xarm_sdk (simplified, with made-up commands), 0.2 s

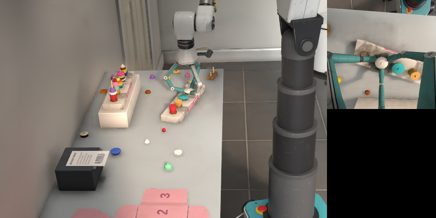R 291 -315 6, 0 0 -100, 66 75 0, 31, tips 0 -22 167, 19 11 167, -19 11 167. Base. Camera 589 1445 964, -10 -87 -49, -99 15 -8
arm.set_servo_cartesian([291.1, -315.3, 6.2, -180.0, 0.0, 138.6])
arm.set_gripper_position(152)
arm.move_thumb(0.0, -21.7, 166.7)
arm.move_index(19.3, 11.2, 167.1)
arm.move_middle(-19.2, 11.2, 166.8)
base.move(0.0, 0.0, 0.0)

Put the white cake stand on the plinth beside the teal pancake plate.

arm.set_servo_cartesian([291.0, -315.4, 5.9, -180.0, 0.0, 138.6])
arm.set_gripper_position(188)
arm.move_thumb(0.0, -26.0, 166.6)
arm.move_index(22.5, 13.7, 167.3)
arm.move_middle(-22.4, 13.6, 167.0)
